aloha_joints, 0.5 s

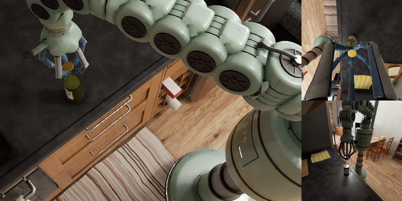R joints -7 27 15 3 -5 29 73, 631 -162 209, 1 0 -100, -10 -100 0, 23, tips 0 -16 190, 16 -5 191, 11 15 191, -11 15 190, -15 -5 191. Torso joints 397. Camera 461 275 1045, -7 -39 -92, -99 -5 10
[-0.125, 0.467, 0.265, 0.049, -0.080, 0.503, 1.275, 0.12, 0.000, -0.016, 0.190, 0.016, -0.005, 0.191, 0.011, 0.015, 0.191, -0.011, 0.015, 0.190, -0.015, -0.005, 0.191, 0.397]

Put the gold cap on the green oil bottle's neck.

[-0.157, 0.485, 0.286, 0.030, -0.061, 0.517, 1.433, 0.23, 0.000, 0.019, 0.172, -0.031, 0.013, 0.162, -0.018, -0.025, 0.164, 0.017, -0.024, 0.163, 0.031, 0.010, 0.163, 0.396]
